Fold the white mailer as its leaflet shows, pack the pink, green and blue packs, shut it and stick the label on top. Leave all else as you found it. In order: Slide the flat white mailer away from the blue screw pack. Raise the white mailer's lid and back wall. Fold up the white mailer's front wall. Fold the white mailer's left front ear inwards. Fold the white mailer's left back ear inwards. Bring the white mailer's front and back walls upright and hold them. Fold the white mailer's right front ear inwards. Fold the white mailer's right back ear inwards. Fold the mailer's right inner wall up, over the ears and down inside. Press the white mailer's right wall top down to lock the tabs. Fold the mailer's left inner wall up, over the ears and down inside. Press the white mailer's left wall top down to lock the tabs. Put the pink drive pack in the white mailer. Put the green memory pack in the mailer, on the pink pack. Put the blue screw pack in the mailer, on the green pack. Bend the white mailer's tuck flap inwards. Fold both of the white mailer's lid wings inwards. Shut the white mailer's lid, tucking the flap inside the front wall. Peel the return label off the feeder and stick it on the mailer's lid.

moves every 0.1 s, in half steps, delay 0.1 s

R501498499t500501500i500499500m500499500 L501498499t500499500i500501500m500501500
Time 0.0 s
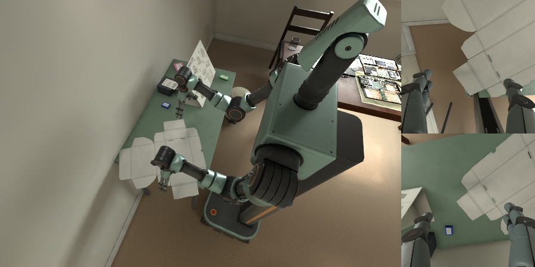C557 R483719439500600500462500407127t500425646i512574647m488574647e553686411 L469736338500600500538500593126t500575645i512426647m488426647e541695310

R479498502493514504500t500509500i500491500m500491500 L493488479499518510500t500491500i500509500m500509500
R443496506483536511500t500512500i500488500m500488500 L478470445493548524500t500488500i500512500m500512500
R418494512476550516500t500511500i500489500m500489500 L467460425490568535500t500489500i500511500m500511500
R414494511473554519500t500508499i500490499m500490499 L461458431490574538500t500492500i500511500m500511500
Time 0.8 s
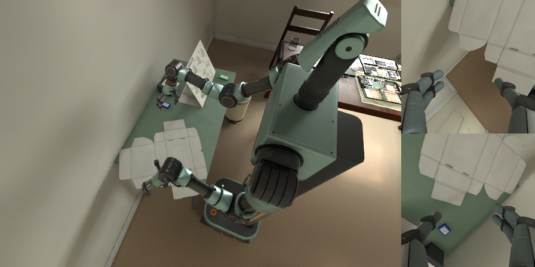C557 R455718442477595479422469446091t500443646i512551647m488551647e543676424 L454723324461592506586534539091t500557646i512449647m488449647e546698293

R414496511473556519500t500508500i500489500m500489500 L452468534492556528500t500493500i500511500m500511500
R414496511473554519500t500508500i500488500m500488500 L479484516496526513500t500492500i500511500m500511500
R438494506480540514500t500509500i500488500m500488500 Lt500491500i500512500m500512500
R475494503492520509500t500509500i500489500m500489500 Lt500491500i500512500m500512500
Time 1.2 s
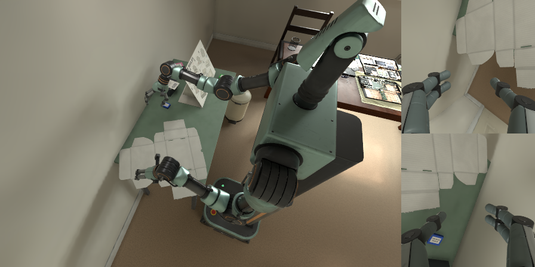C557 R436718444457586474413452487068t500452646i512537647m488537647e536667428 L445717330450585516587550508070t500548646i512462647m488462647e543697292

Rt500509500i500495500m500495500 L504498499t500491500i500505500m500505500
R504498499t500511500i500496500m500496500 Lt500491500i500505500m500505500
Rt500512500 Lt500489500
Rt500503499i500495499m500495499 Lt500498499i500504499m500504499
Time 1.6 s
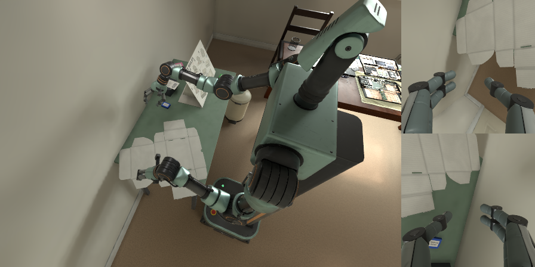C557 R434717444453585475414450492049t500464646i512530647m488530647e535666428 L445717330450585516586550508050t500537646i512470647m488470647e543697292

Rt500509498i500491498m500491498 Lt500491498i500509498m500509498
R503496497t500504499i500498499m500498499 Lt500497499i500502499m500502499
Rt500510498i500495499m500495499 Lt500490498i500505499m500505499
Rt500500501i500504501m500504501 Lt500499501i500496501m500496501
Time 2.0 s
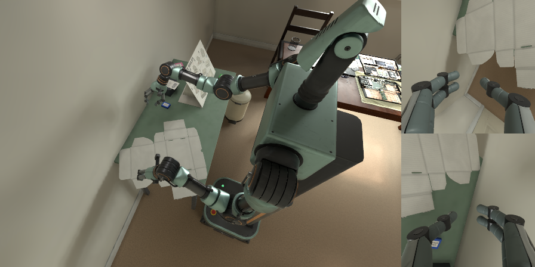C557 R434717444453585475414450492035t500472645i512524646m488524646e535666428 L445717330450585516586549508037t500530645i512476646m488476646e543697292

Rt500498501i500504501m500504501 Lt500500501
hold
B499499502
B495490510
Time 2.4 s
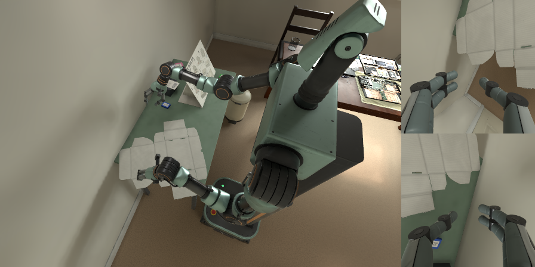C557 R434717444453585475414450492039t500472645i512527646m488527646e535666428 L445717330450585516586549508039t500529645i512473647m488473647e543697292

B489476524
B485465535
B484463536
B487471528
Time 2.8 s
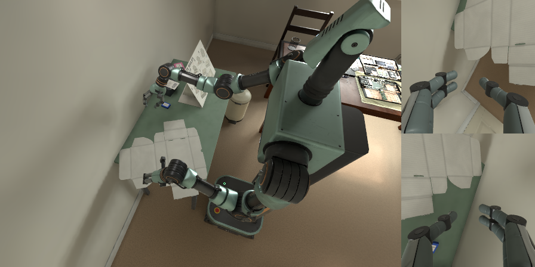C557 R435717439455585472415450485039t500471645i512527647m488527647e537667431 L454718327449585512586549515039t500529646i512473647m488473647e553697296

B493485515
L491504492500500500500
hold
hold
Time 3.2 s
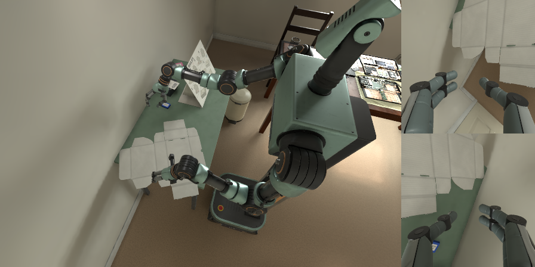C557 R437717440456585469415450482039t500471645i512527647m488527647e538666434 L461717328448585510585550518040t500529646i512473647m488473647e561697300

hold
hold
hold
hold
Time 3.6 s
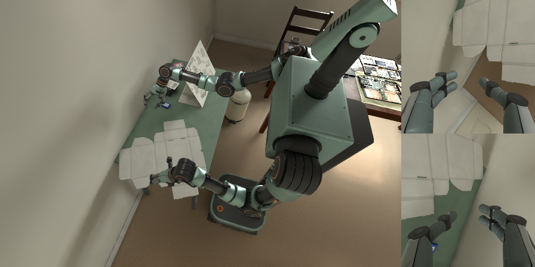C557 R436717438456585470415450482039t500471645i512527647m488527647e538667433 L460717326448585510585550518040t500529646i512473647m488473647e561697299

hold
L496502496
L500500497
R504502499e499504501 L504502499e499506501
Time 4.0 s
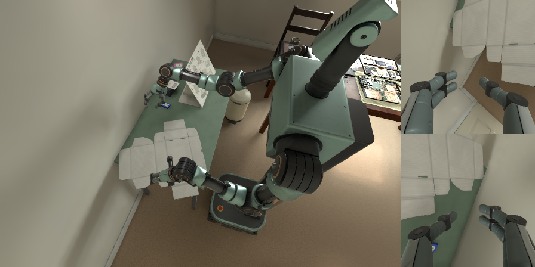C557 R436717439457585470415450482039t500471645i512527647m488527647e538666434 L460718327448585510585550518040t500529646i512473647m488473647e561697300

R507514501e499516501 L506514500e499518501
R504530501e497528500 L504528501e496532501
R503542500e496536501 L503542500e497540503
R501550499e496538501 L500550500e500542500
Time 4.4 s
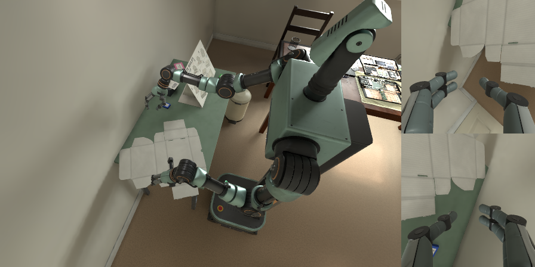C557 R436722439456585470415450482039t500471645i512527647m488527647e538670434 L460722327448585510585550518040t500529646i512473647m488473647e562701300

R501548499e497538500 L501550499e500542500
R503540500e497538500 L501542499e497542500
R503538500e497538500 L503540500e496542501
R503538500e497536500 L503536500e496542501
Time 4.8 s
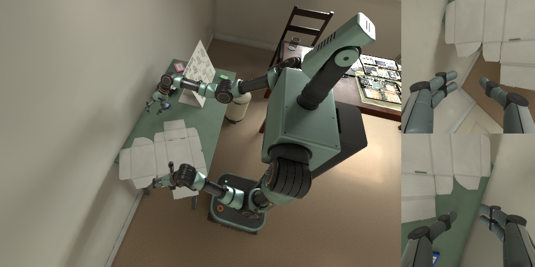C557 R436733439456585470415450482039t500471645i512527647m488527647e538679434 L460733327448585510585550518040t500529646i512473647m488473647e562710300

R503540500e497538500 L503542500e499542501
R503542500e497540500 L501542499e497542500
R503540500e497538500 L501542499e496542501
R501538499e497538500 L500538500e496542501
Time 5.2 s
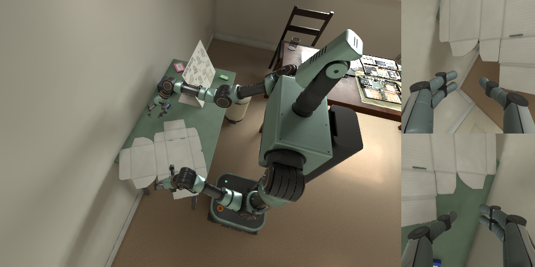C557 R436742439456585470415450482039t500471645i512527647m488527647e538688434 L460742327448585510585550518040t500529646i512473647m488473647e562719300

R503538497e497540500 L503540500e496542501
R504538499e497538500 L503538500e496542501
R503534500e499538501 L503534500e496540501
R503524500e499536501 L501524499e492540503
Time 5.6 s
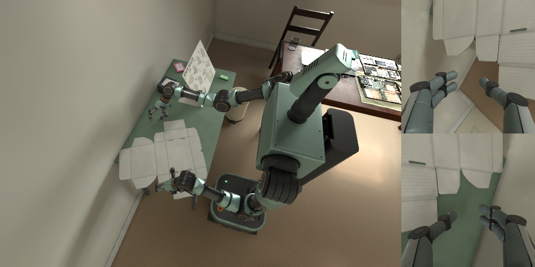C557 R436751439456585470415450482039t500471645i512527647m488527647e538697434 L460751327448585510585550518040t500529646i512473647m488473647e562728300

hold
hold
L503498500
hold
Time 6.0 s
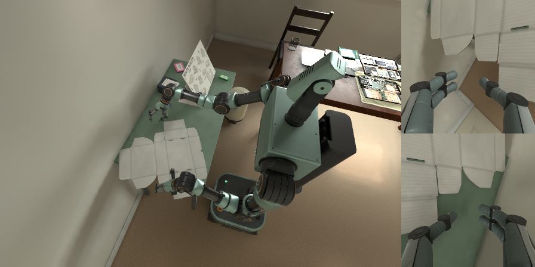C557 R436753439456585470415450482039t500471645i512527647m488527647e538702434 L460753327448585510585550518040t500529646i512473647m488473647e561734300

hold
R504528487 L501526501
R505554477 L500550503
R506564480 L501556501
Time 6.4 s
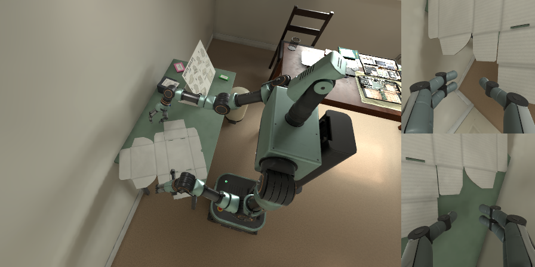C557 R436757437457585470415450482039t500471645i512527647m488527647e538703433 L460757327448585510585550518040t500529646i512473647m488473647e562733300

R504556490 L503548500
R504544496 L503538500
R503530500 L501524501
R503514500 L501512499
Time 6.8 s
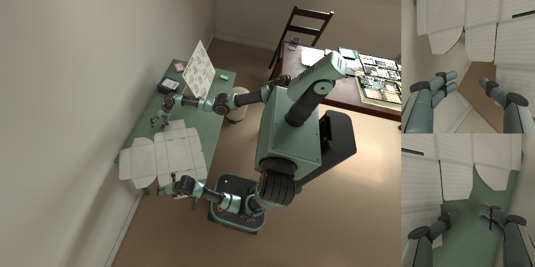C557 R436768435456585470415450482038t500473645i512527647m488527647e538702432 L460767327448585510585550518040t500529646i512473647m488473647e565734300

Rt500497501
Rt500495502
R501506499t500494502
Rt500493502
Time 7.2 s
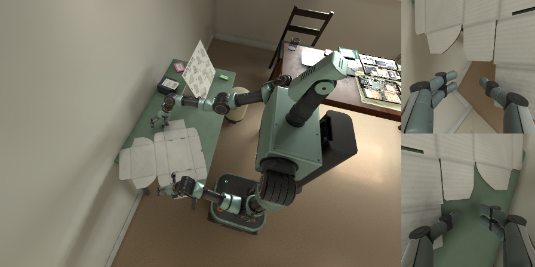C557 R437769435456585470415450482035t500475644i512527647m488527647e537701432 L460768327448585510585550518040t500529646i512473647m488473647e565734299

Rt500492502
R504506496t500491502 L501500501
R515504487t500491503 L513502504
R528500477t500491503 L523502505
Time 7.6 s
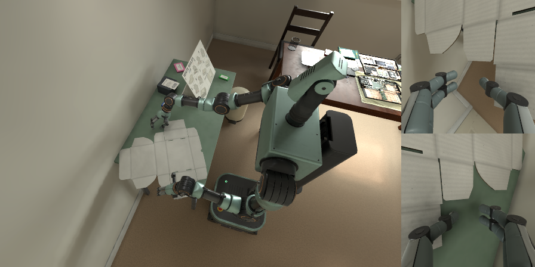C557 R436769435456585470415450482037t500474644i512527647m488527647e537701432 L460768327448585510585550518040t500529646i512473647m488473647e565734300

R542502483499504499500t500490503 L520500506500506500500
R549502493499508499500 L507496504500512500500
R555504501499512499500t500491501 L501498504500514500500
R559506502500516500500 L499500504500514500500
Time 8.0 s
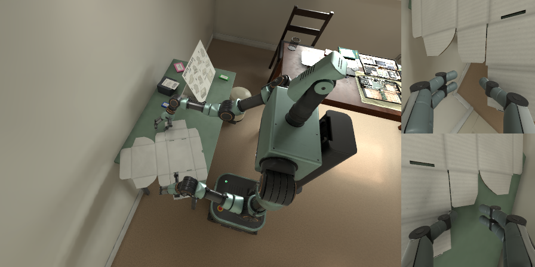C557 R444768432455585472415450485039t500471646i512527647m488527647e546712429 L463768328449585513586550513039t500529646i512473647m488473647e568734300

R564506504500516500500 L500500506500516500500
R565506505499516499500 L500498506500516500500
R565506505499516499500 L500498506500514500500
R564506504499516499500 L497498506500514500500
